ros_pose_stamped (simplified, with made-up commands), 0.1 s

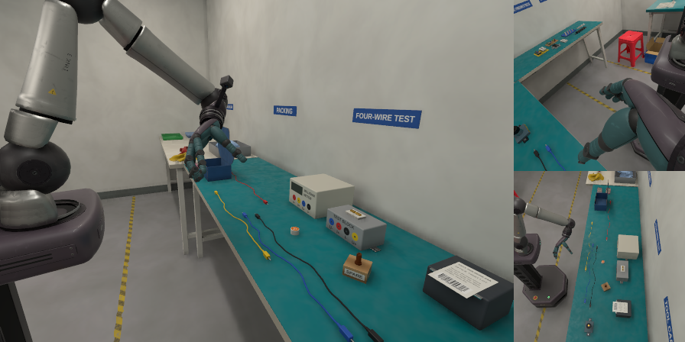R 407 -133 309, 24 -70 -67, -96 -27 -7, 96, tips 15 -12 123, 21 106 124, 4 106 125, -13 107 122, -28 104 102. Base. Camera 197 -638 444, 49 83 -27, 86 -51 1
pose: {position: {x: 0.4071, y: -0.1327, z: 0.3087}, orientation: {x: 0.719, y: -0.563, z: 0.342, w: 0.222}}
gripper: {position: 0.0960}
thumb: {thumb_x: 0.0149, thumb_y: -0.0120, thumb_z: 0.1231}
index: {index_x: 0.0211, index_y: 0.1056, index_z: 0.1242}
middle: {middle_x: 0.0039, middle_y: 0.1063, middle_z: 0.1253}
ring: {ring_x: -0.0126, ring_y: 0.1067, ring_z: 0.1216}
little: {little_x: -0.0281, little_y: 0.1044, little_z: 0.1022}
base: {forward: 0.0000, left: 0.0000, turn_left: 0.000}

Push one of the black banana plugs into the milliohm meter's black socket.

pose: {position: {x: 0.4072, y: -0.1323, z: 0.3088}, orientation: {x: 0.720, y: -0.562, z: 0.341, w: 0.222}}
base: {forward: 0.0245, left: 0.0158, turn_left: -0.013}
